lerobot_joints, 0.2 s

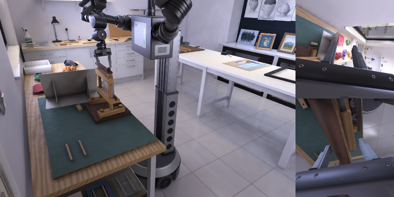R joints 104 3 -99 109 -66 9 103, 416 41 350, -4 21 -98, -100 -9 2, 70. L joints 135 62 -94 106 -55 23 -4, 552 282 716, 60 -62 -51, 1 -63 78, 38. Torso joints 919. Base. Camera 712 1338 736, -39 -81 -43, -90 43 1
{"right_j1.pos": 103.8, "right_j2.pos": 3.4, "right_j3.pos": -98.7, "right_j4.pos": 109.2, "right_j5.pos": -65.6, "right_j6.pos": 9.3, "right_j7.pos": 102.8, "right_grip.pos": 63, "left_j1.pos": 134.9, "left_j2.pos": 62.0, "left_j3.pos": -93.7, "left_j4.pos": 106.3, "left_j5.pos": -55.1, "left_j6.pos": 22.6, "left_j7.pos": -4.4, "left_grip.pos": 34, "t1.pos": 918.7, "forward.pos": 0.0, "left.pos": 0.0, "turn_left.pos": 0.0}

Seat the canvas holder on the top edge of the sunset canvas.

{"right_j1.pos": 109.2, "right_j2.pos": 6.7, "right_j3.pos": -96.1, "right_j4.pos": 111.8, "right_j5.pos": -66.0, "right_j6.pos": 13.1, "right_j7.pos": 100.9, "right_grip.pos": 70, "left_j1.pos": 134.9, "left_j2.pos": 61.9, "left_j3.pos": -93.7, "left_j4.pos": 106.3, "left_j5.pos": -55.1, "left_j6.pos": 22.5, "left_j7.pos": -4.3, "left_grip.pos": 34, "t1.pos": 918.9, "forward.pos": 0.0, "left.pos": 0.0, "turn_left.pos": 0.0}
